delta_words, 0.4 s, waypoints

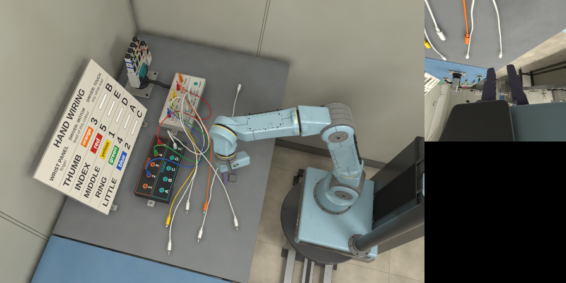R 65 1181 427, 6 86 -50, 92 15 36, 19. Base. Camera 1296, 1 90 43, 100 -1 0

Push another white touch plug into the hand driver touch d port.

R right 19 down 36 near 74 tipnear 14 cw 8 tipright 11
